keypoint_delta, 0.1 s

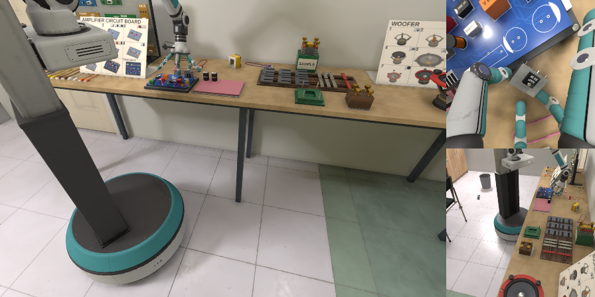R -236 435 1215, -6 95 -32, 17 32 93, 55, tips 0 -36 147, 113 -37 129, 21 29 147, -21 29 147, -113 -37 129. Base. Camera 1239, 0 63 78, 100 1 0

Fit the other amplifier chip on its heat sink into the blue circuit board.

R500500500500502504499499495t500501500i500500500m500499500r501499500l500500500
